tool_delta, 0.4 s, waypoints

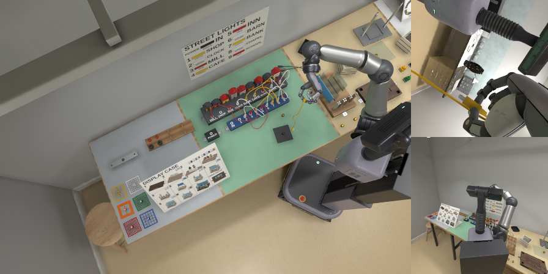R 291 1138 453, -57 47 -67, 76 0 -65, 1, tips 16 28 91, 17 46 92, 6 37 53, -9 37 46. Base. Camera 1687, -9 96 27, 100 9 0

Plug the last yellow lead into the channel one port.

R500500500500500500499t502511495i500490493m500500500r500500500 B539600457
